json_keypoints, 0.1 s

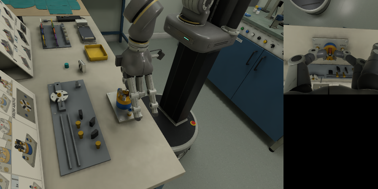R 537 215 924, 0 0 -100, 18 98 0, 20, tips 0 -24 158, 30 125 157, 0 19 160, -30 125 157. Base. Camera 841 601 1357, -51 -55 -66, -81 56 16
{"arm": {"points": [537.2, 215.0, 1043.9, 533.3, 195.5, 923.9, 540.3, 234.6, 923.9], "thumb": [0.0, -23.9, 158.0], "index": [30.3, 125.0, 156.6], "middle": [0.0, 19.1, 160.1], "ring": [-30.3, 124.6, 157.0]}, "base": [0.0, 0.0, 0.000]}

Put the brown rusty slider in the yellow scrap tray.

{"arm": {"points": [537.1, 215.1, 1039.9, 533.8, 198.3, 919.9, 539.8, 232.5, 920.0], "thumb": [0.0, -23.8, 157.5], "index": [30.3, 123.0, 158.7], "middle": [0.0, 15.7, 158.7], "ring": [-30.3, 122.6, 158.5]}, "base": [0.1, 0.0, 0.000]}
